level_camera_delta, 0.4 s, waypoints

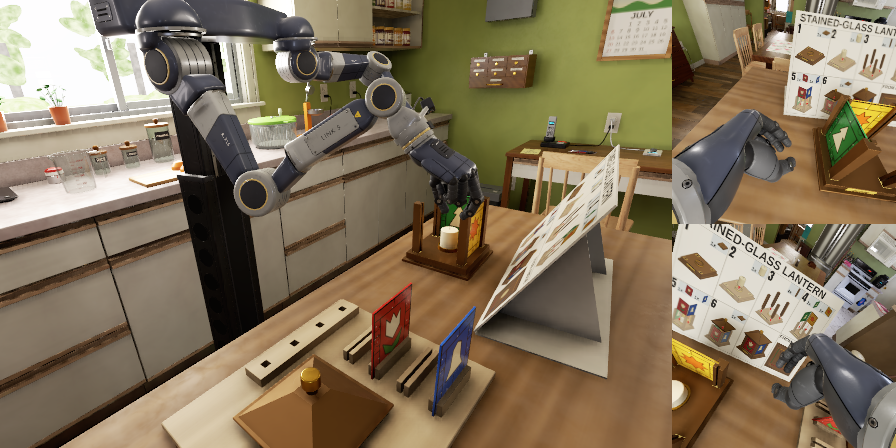R 210 251 648, 13 99 9, 77 -4 -63, 24, tips 15 28 124, 24 66 125, 6 67 125, -10 40 66, -21 37 60. L 314 341 974, -19 73 -65, -96 -1 28, 16, tips 15 -31 124, 21 -62 126, 4 -62 125, -12 -63 122, -28 -65 109. Base. Camera 439, -2 39 92, 100 5 0

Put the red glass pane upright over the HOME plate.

R414504382503504502500t500500500i500500500m500500500r500500499l500501500 L500500500500500500499t500500500i500500500m500500500r500500500 B500500500
